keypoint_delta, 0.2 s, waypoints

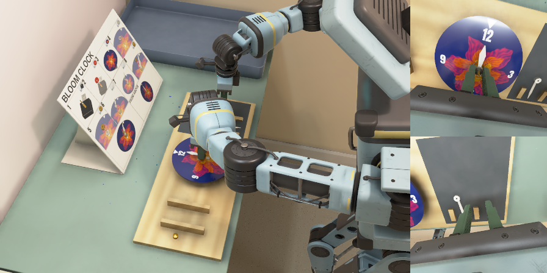R 94 1145 1202, 0 100 0, 7 0 100, 29. L 24 1162 985, 0 100 0, 25 0 97, 15. Base. Camera 2031, 2 74 67, 100 -3 0

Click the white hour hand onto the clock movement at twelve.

R498501500501499500501499500 L499513500498500485506500514 B500501500
